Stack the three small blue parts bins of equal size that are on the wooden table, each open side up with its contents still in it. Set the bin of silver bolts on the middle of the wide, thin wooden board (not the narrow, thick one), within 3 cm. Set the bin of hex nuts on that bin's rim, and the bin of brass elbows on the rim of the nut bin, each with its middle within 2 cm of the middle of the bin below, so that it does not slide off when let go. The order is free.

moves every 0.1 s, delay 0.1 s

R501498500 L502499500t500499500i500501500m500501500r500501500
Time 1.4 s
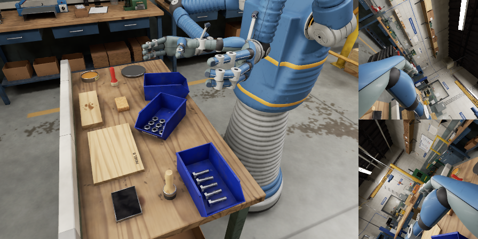C538 R479615529456496410410500544154t526483696i537667699m507668700r478668694e499598666 L518571417404488476475504597154t526517696i537333699m507332700r478331694e594484469

R498497505 L502504496t500491502i500509501m500509500r500509500
R493494514 L504513491t500488501i500513501m500512500r500512500
R485490527 L506527483t500485501i500513500m500512500r500512500
R478486538 L509541477t500488500i500512500m500512500r500512500
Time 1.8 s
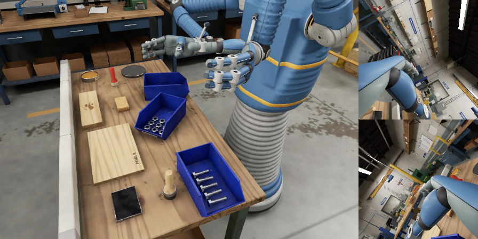C538 R477614532456496410410500544154t526483696i537667699m507668700r478668694e501596671 L518574415404488476475504597133t527504698i537347700m507344700r478344694e590487466

R472484547 L511549475498501498500t500488500i500512500m500512500r500512500
R470482553 L513550477496502495500t500488500i500513500m500512500r500512500e458549476
R469482555 L514541481493503490500t500488500i500512500m500512500r500512500e466540490
R469480556 L513530486490504486500t500489500i500512500m500512500r500512500
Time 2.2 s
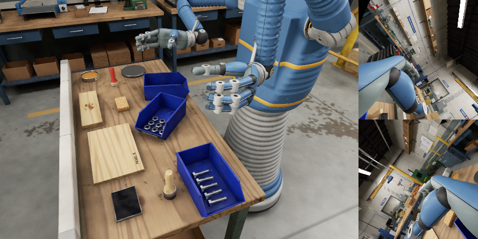C538 R466609549457496410410500543154t526483696i537667698m507668700r478668694e512586693 L521591407402491480479509597101t527489698i537363700m507360700r478359694e577503457

R469480556 L511521489487504483500t500490500i500512500m500512500r500512500
R468480557 L510518491486505482500t500491500i500512500m500512500r500512500
R468481556 L509518491486505482500t500491500i500512500m500512500r500512500
R467482556 L508518492487505482500t500491500i500512500m500512500r500512500
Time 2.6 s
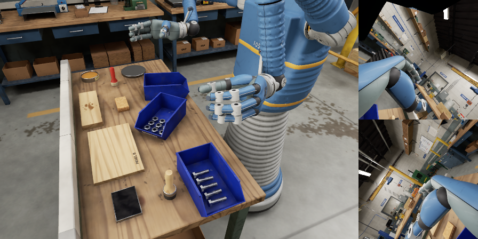C538 R455602568457496410410500543154t526483696i537667698m507668700r478668694e530580713 L524600404401508488491528595073t527477698i537379700m507376700r478375694e570510460

R467482554 L509518492487504482500t500491500i500511500m500512500r500512500
R467481555 L509518492486504482500t500491500i500505500m500505500r500505500
R469481553 L510518493486505482500t500490500i500503500m500505500r500505500e481520518
R470481552 L509518493486505483500t500498500i500503500m500502500r500503500
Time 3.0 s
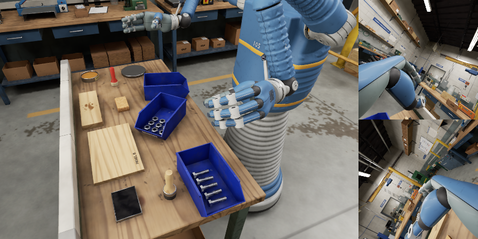C538 R444597586458496410409501542154t526483696i537667698m507668700r478668694e547577726 L527607402404528492505544589052t527465698i537389700m507386700r478386694e564515464

R475484544 L509518494486505483500t501490498i500508499m500506499r500503500
R481487534 L509518495486505483500t500497500i500502500m500501500
R488491521 L509518495486505482500t500487498i500505499m500503499
L509518496486506482500t499502501i500496501m500499501e492511509
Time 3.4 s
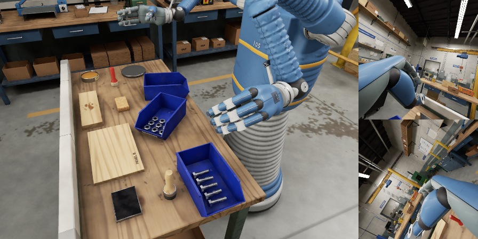C538 R436593600457496410410500543154t526483696i537667698m507668700r478669694e556578730 L530615401411546493523556580039t527457697i537394699m507390699r478389694e559522469

L509518496486506483500e496505504
L509518497486506483500e502498497
L509519498486506483500t500502500i500498500e501498500
L509518499486506483500e503493500
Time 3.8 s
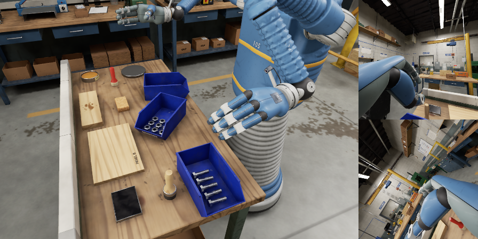C538 R435592600456496410410500544154t526483696i537667698m507668700r478669694e556578730 L533622399422562490541562567045t526460698i537390700m507389700r478389694e558523469

L509519500486507482500e501495505
L509519500486507482500e504492504
L510519500486507482500e501494508
L510519501486506482500e504492507
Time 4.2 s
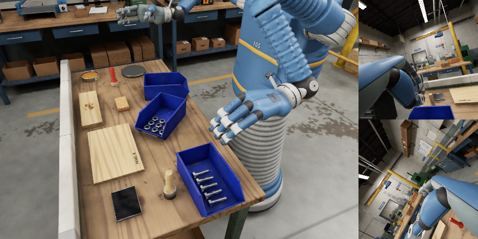C538 R435593600456496410410500544154t526483696i537667698m507668700r478669694e556578730 L536630399436575484559561553045t526460698i537390700m507389700r478389694e559521469

L510519501486506482500e501493512
L509519502486507482500e503491511
R502498500 L509519502486507482500e505488509
L509519503486507482500e505488509
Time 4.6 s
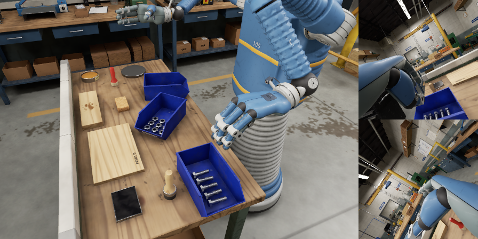C538 R435593600456496410410500544154t526483696i537667698m507668700r478669694e556578730 L539638399451584475575555537045t526461698i537390700m507389700r478389694e560519472

L511522503488506484500e504492504
L514528505490505486500e501501497
L515531504494503491500e496512490
L513530504497502495500e492520486
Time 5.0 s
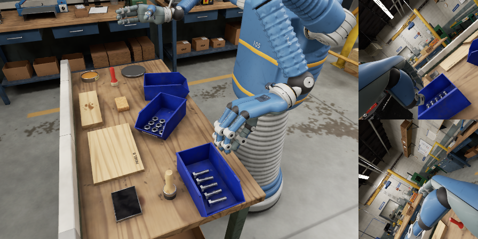C538 R435592601456496410410500544154t526483696i537667698m507668700r478669694e556578730 L544647400464587466585545525045t526460698i537390700m507389700r478389694e561518471

L510522501
L505511501
hold
hold
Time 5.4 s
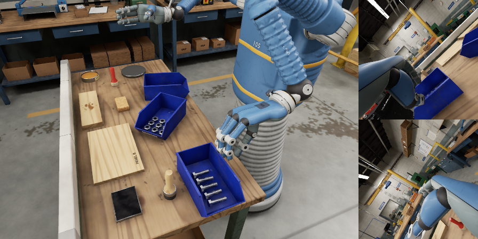C538 R435592600456496410410500544154t526483696i537667698m507668700r478669694e556577730 L546653401465587466586544524045t526461698i537390700m507389700r478389694e559523467

hold
hold
hold
R502498498
R503496498 L503499498
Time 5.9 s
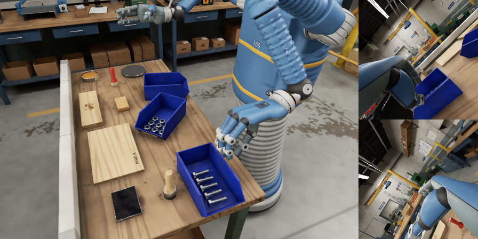C538 R435592601456496410410500544154t526483696i537667698m507668700r478669694e556577730 L546653401465587466586544524045t526461698i537390700m507389700r478389694e559522467

R503496498
R503496498
L502499499
hold
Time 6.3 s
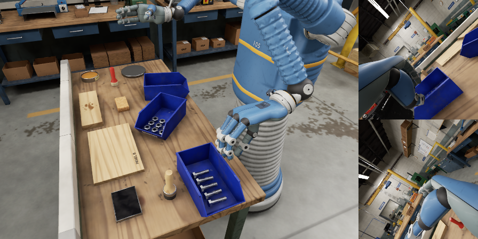C538 R436592600456496410410500544154t526483696i537667698m507668700r478669694e556577730 L546653401465587466586544525045t526461698i537390700m507389700r478389694e559522467

hold
L501507499
L500517499
L499531498500499500500
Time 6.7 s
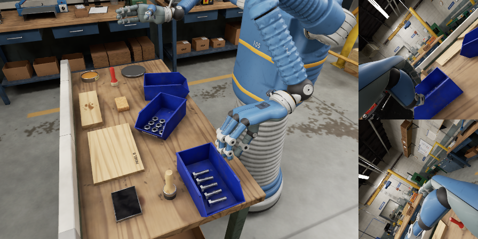C538 R436592600456496410410500544154t526483696i537667698m507668700r478669694e556577730 L546655401465587466586544525045t526460698i537390700m507389700r478389694e559524466

L499539498t500496500i500505500m500505500r500504500
L499542499t500495500i500506500m500506500r500505500
L501541499i500506499m500506499r500505500e488542487
L502536500t500496500i500506499m500506499r500505500
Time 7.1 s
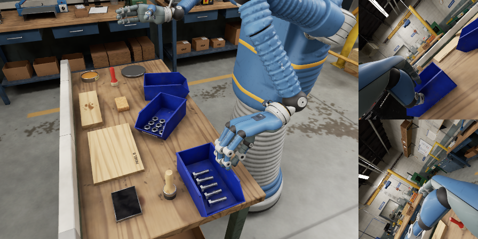C538 R436592600456496410410500544154t526483696i537667698m507668700r478669694e556577730 L545669400465587466586544525035t526456698i537395700m507395700r478393694e555537460

L502531500t500496500i500505500m500506500r500505500
L502525500t500496500r500505500
L502519499t500496500i500504500m500505500r500505500
L501512500t500496500i500505500m500505500r500505500
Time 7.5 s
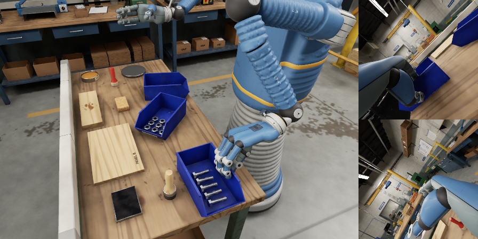C538 R436592600456496410410500544154t526483696i537667698m507668700r478669694e556578730 L545678400465587465586544525024t527452698i537401700m507402700r478400694e553547456

Lt500496500i500505500m500505500r500505500
Lt500496500i500499500m500505500r500501500
Lt500496500i500499500m500506500r500499500
Lt500496500m500500499
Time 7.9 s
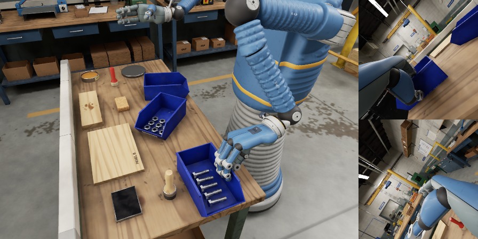C538 R436592600456496410410500544154t526483696i537667698m507668700r478669694e556578730 L545680400465587466586544525016t527446698i537403700m507406701r478402694e553548456

Lt500496500
Lt499496500
Lt499496500
Lt500496500
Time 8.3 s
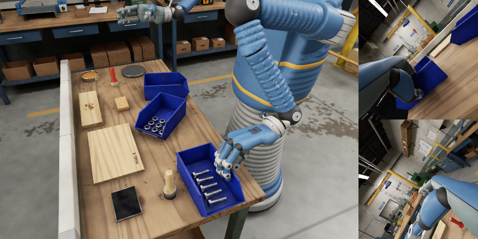C538 R436592600456496410410500544154t526483696i537667698m507668700r478669694e556578730 L545680400465587466586544525012t526442698i537402700m507405700r478402694e553548456

Lt500496500
Lt500496500
Lt500496500
Lt500499500i500501500r500501500
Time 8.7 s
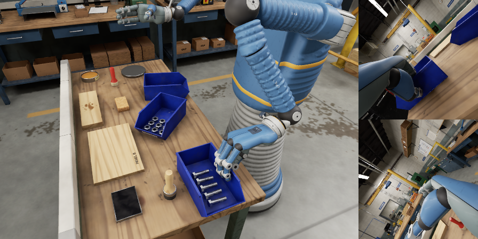C538 R436592600456496410410500544154t526483696i537667698m507668700r478669694e556578730 L545680400466587466586544525007t527437698i537402700m507405700r478402694e553548456

Lt500495498i500505499m500502499
Lt501486494i500510497m500505498r500503499
L502497499t503476490i500515495m500508497r500504498
L502489499t503476490i499514495m500509496r500505498
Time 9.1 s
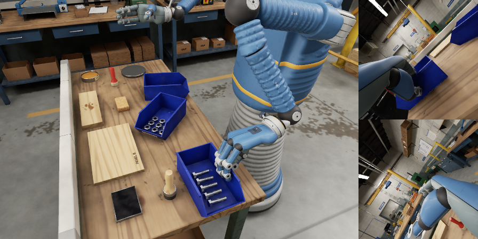C538 R436592600456496410410500544154t526483696i537667698m507668700r478669694e556578730 L545680400466588466586543525001t527433696i537406699m507406699r478403693e553548456

L502478499r500504499
L501463500
L501454500i500512496
L501452500e508464519
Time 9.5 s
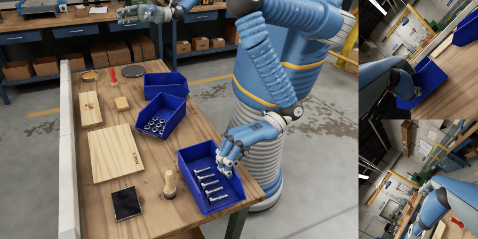C538 R436592600456496410410500544154t526483696i537667698m507668700r478669694e556578731 L545672400467588467587542526000t527433696i536407698m507407699r478403694e554538460

L502461500e507474515
L502476500e503488509
L501488499e502498501
Le500504499
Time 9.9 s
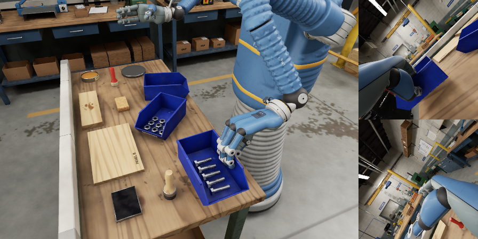C538 R436592600456496410410500544154t526483696i537667698m507668700r478669694e556577730 L546662401467589467587542526000t527433696i537407698m507407699r478403694e556530464

hold
L502496500498499504500
hold
L502495500498500504500
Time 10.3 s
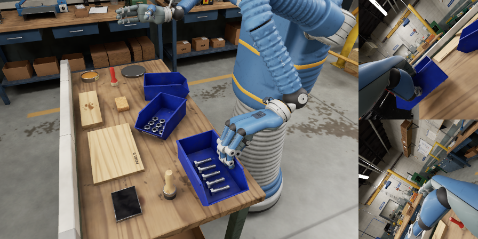C538 R436592600456496410410500544154t526483696i537667698m507668700r478669694e556578730 L546662400467588466587543526000t527433696i537407698m507407699r478403694e556531464

L501496500
hold
L501495500r501505498
L501485500498500503500
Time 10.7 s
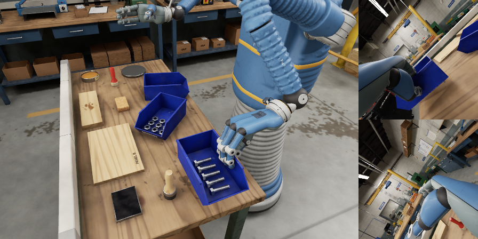C538 R436592600456496410410500544154t526483696i537667698m507668700r478669694e556578730 L545662400466588466586543526000t527433696i537407698m507407699r478403694e556531464

L499473500498500504500
L492457501498501504500
L484447502
L470443504e525443539
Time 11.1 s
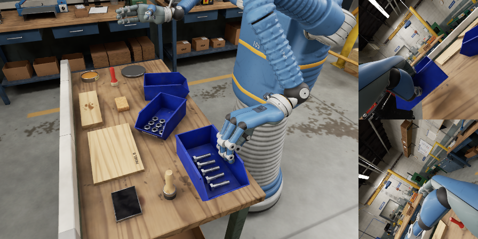C538 R436592600456496410410500544154t526483696i537667698m507668700r478669694e556578731 L543652400465587466586545525000t527433696i537407698m507407699r478404693e559521469

L459447507499501503500e536435529
L449457511499502503500e538443519
L442466513e536454510
L438477515498503504500e521473509
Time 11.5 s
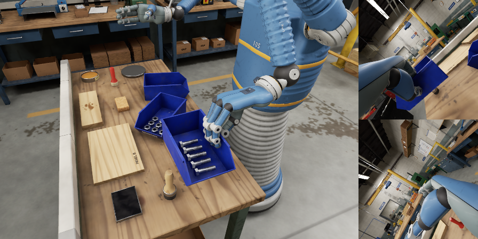C538 R436592600456496410410500544154t526483696i537667698m507668700r478669694e556578730 L527638404465587466587544524000t527433696i537407698m507407699r478404693e572501479

L436485518e513485504
L436492521e501497504
L436497523498502505500e497503497
L437502525499503505500e487512501
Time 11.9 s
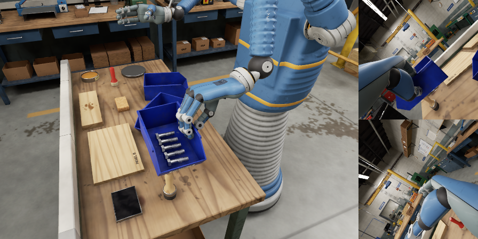C538 R436592600456496410410500544154t526483696i537667698m507668700r478669694e556578730 L505635410465587466587544523000t527433696i537407698m507407699r478404693e576496481

L438507526e484517498
L439512528499503505500e478523499
L441515529e478526494
L443518530498503505500e475529495
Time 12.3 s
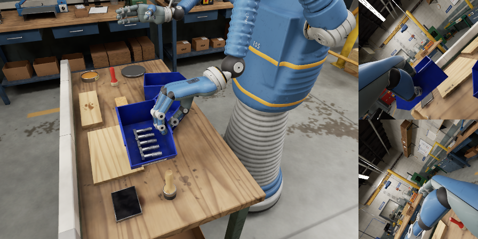C538 R436592600456496410410500544154t526483696i537667698m507668700r478669694e556578731 L483640419464587467587544521000t527433696i537407698m507407699r478404693e572501481

L445521532e475532493
L447525533e472537494
L449528534499502505500e472540492
L452531534499503505500e471544493
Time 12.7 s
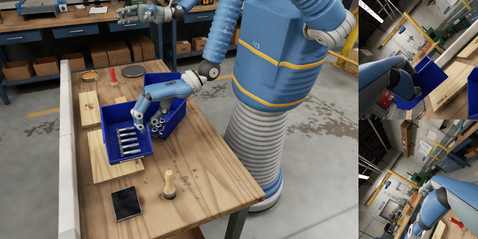C538 R436592600456496410410500544154t526483696i537667698m507668700r478669694e556578731 L464649430463587467587545519000t527433696i537407698m507407699r478404693e564510480

L455534534e472547491
L462536532499503505500e473548490
L470536528e475548494
L480534521e478545496
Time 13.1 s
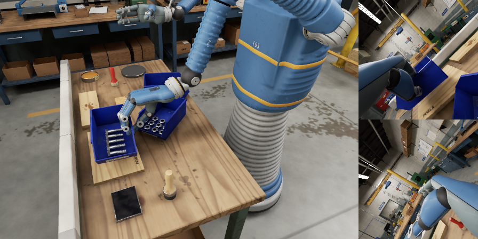C538 R436592600456496410410500544154t526483696i537667698m507668700r478669694e557578731 L450662441462587468588545517000t527433696i537407698m507407699r478404693e556523479

L488532514e482542490
L495526507499501505500t502477491m501508496e487536484
L500520502e491530480
L502514499
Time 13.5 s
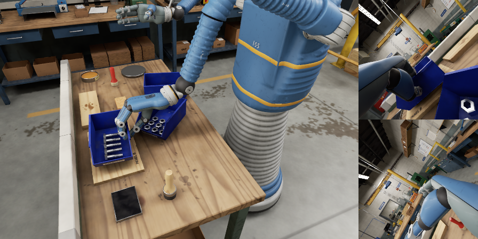C538 R436592600456496410410500544154t526483696i537667698m507668700r478669694e557578731 L446672445460586468587546516000t527433696i537407698m507407699r478404693e552533476

L502509499
L502504500
hold
hold
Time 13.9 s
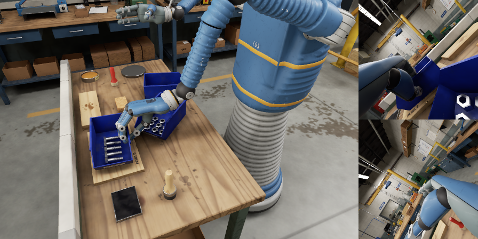C538 R436592600456496410410500544154t526483696i537667698m507668700r478669694e557578731 L446675444459586468587547516000t527433696i537407698m507407699r478404693e552536473

hold
hold
L501499499500500500500t501483493i500508497m500506497r500503499
Lt500494498i500503499m500502499r500501500
Lt500501500i500499500m500499500r500499500
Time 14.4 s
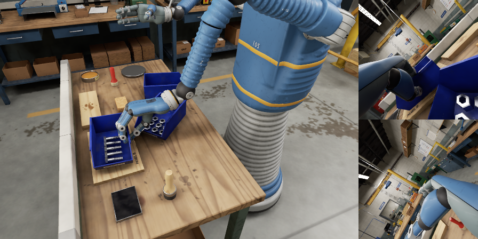C538 R436592600456496410410500544154t526483696i537667698m507668700r478669694e556578731 L446675444461586469587546516001t527434696i537407698m507407699r478403694e552536473

Lt500502500i500498500m500498500r500498500
Lt500503500i500497500m500497500r500497500
Lt500504500i500496500m500496500r500496500
Lt500512501i500493501m500495500r500495500
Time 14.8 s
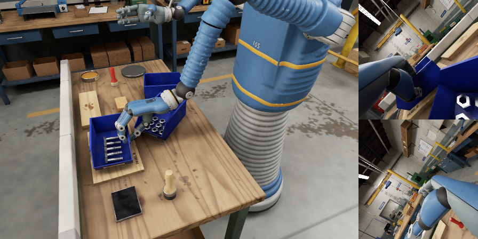C538 R436592600456496410410500544154t526483696i537667698m507668700r478669694e556578730 L446675444460586468587547516008t526437696i537403699m507403699r478400694e552536473

Lt500512501m500498500r500498500
Li500499500r500502500
L502498500i500503500
L502497500
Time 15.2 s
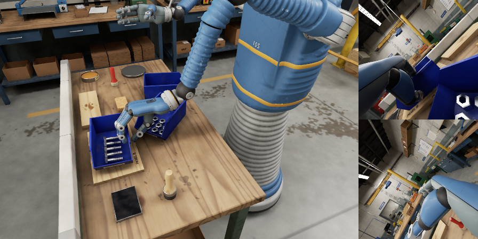C538 R436592600456496410410500544154t526483696i537667698m507668700r478669694e556578730 L446676444459586468587547516023t526449697i537399699m507401699r478400694e551536473

hold
hold
hold
hold
L502488500t500510500i500490500m500490500r500490500
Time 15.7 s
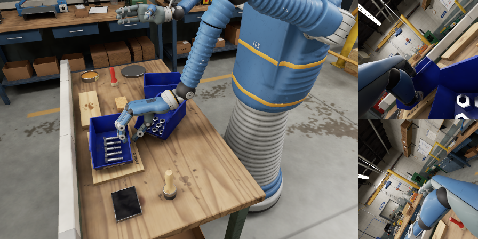C538 R436592600456496410410500544154t526483696i537667698m507668700r478669694e556578730 L446675445459586468587547516022t526449697i537401699m507401699r478400694e552536473

L502475500t500512500i500489500m500489500r500489500
L502456500500501500500
L505446501500503499500
L518446509498509499500
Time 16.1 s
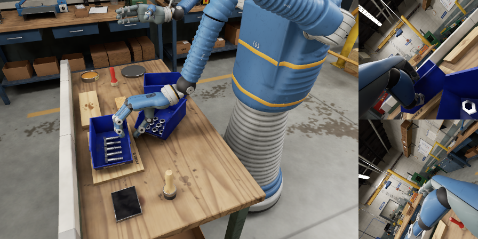C538 R436592600456496410410500544154t526483696i537667698m507668700r478669694e556578730 L446664445459585468587548515044t526460697i537390699m507390699r478389694e555527474

L535455519497516499500
L550470529496521499500
L556481533496523499500
L558489536496523498500
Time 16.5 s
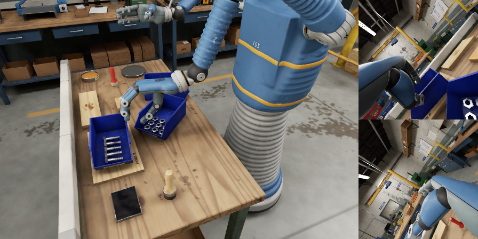C538 R436592600456496410410500544154t526483696i537667698m507668700r478669694e556578730 L460651453453584473588547494045t526460697i537390699m507390699r478389694e565512469

L558494536496524497500
L559498537496524497500
L559501536496524497500
L558506536496523497500
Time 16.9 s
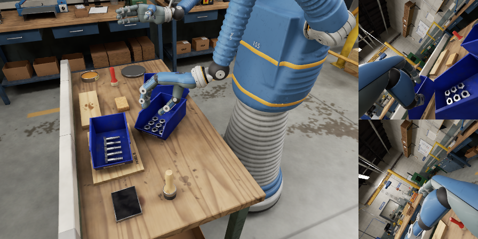C538 R436592600456496410410500544154t526483696i537667698m507668700r478669694e556578730 L479650466448583481583545467045t526460697i537390699m507390699r478389694e572505463

L553509532497521498500
L541514526498517497500e501506485
L528516517499511498500
L515512509500506498500
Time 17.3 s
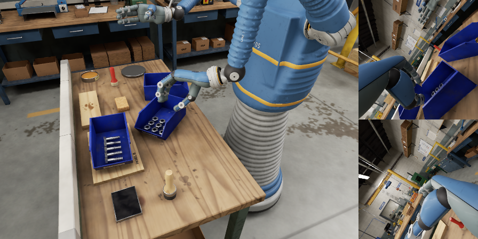C538 R436592600456496410410500544154t526483696i537667698m507668700r478669694e556578730 L493653476446583488575542449045t526460697i537390699m507390699r478389694e574506459

hold
hold
hold
L503499499
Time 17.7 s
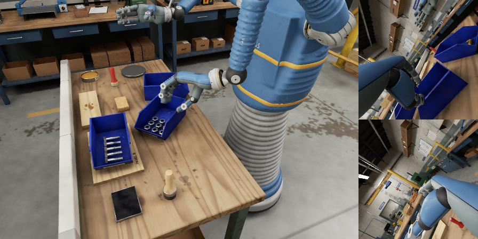C538 R436592600456496410410500544154t526483696i537667698m507668700r478669694e556578730 L495655477446584490574541447045t526460697i537390699m507390699r478389694e573507458

L502501499
L502510496
L501521494500501500500t500497500i500503500m500504500r500504500
L501534494t500496500i500504500r500505500
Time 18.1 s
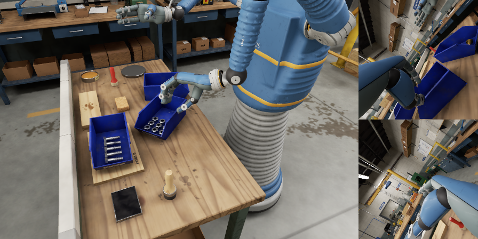C538 R436592600456496410410500544154t526483696i537667698m507668700r478669694e556578730 L495658476447584490574541447043t526460697i537391699m507391699r478390694e572509456

L501542495i500504500m500504500r500505500
L502543498500501500500t500497500i500504500m500504500r500505500
L502539499i500504500m500504500r500505500
L502531500t500498500i500504500m500504500r500505500
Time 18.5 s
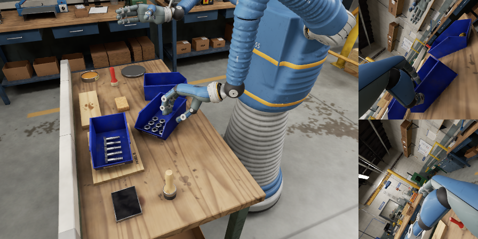C538 R436592600456496410410500544154t526483696i537667698m507668700r478669694e556578730 L495673475447584491574541446034t527456697i537396699m507396699r478397694e564523453

L503524500t500497500i500504500m500505500r500505500
L502514500i500504500m500504500r500505500
Lt500497500i500504500m500505500r500505500
Lt500497500i500504500m500505500r500505500
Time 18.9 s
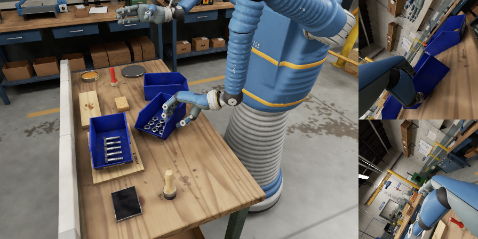C538 R436592600456496410410500544154t526483696i537667698m507668700r478669694e556578730 L495680475446584491574541446026t527453697i537401700m507402699r478404694e561530452

L501499499t500497500i500504500m500505500r500505500
Lt500497500i500504500m500505500r500505500
Lt500497500i500505500m500505500r500500499
L502499499t500496500i500505500m500505500r500499499
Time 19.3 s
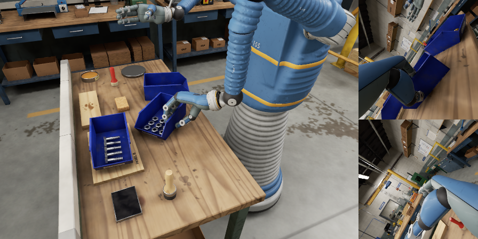C538 R436592600456496410410500544154t526483696i537667698m507668700r478669694e556578730 L495680476447584491574541446016t527449698i537407700m507408700r478407694e561530452

Lt499496500i500505500m500501500
Lt499496501i500499500m500499500
Lt500496501
Lt500495500
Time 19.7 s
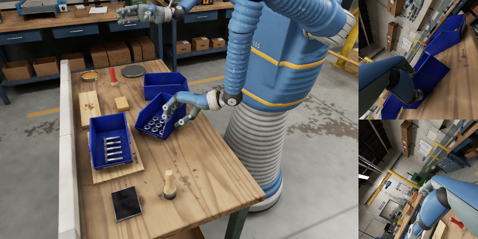C538 R436592600456496410410500544154t526483696i537667698m507668700r478669694e556578730 L495680475447584490574540446011t526445698i537407700m507409700r478406693e561529452

Lt500494500
Lt500494500
Lt500495500
Lt500499500i500501500m500501500
